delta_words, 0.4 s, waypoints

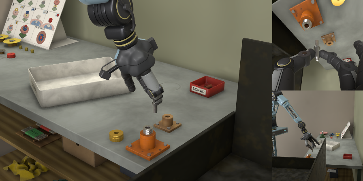R 43 454 1021, 38 90 22, -39 -6 92, 6, tips 0 -17 175, 30 96 176, 0 13 177, -30 97 176. Camera 603, 0 40 92, 100 1 0

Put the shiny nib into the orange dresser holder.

R left 22 down 15 near 43 tipaway 0 close 6t500513495i500500500m500479490r500500500
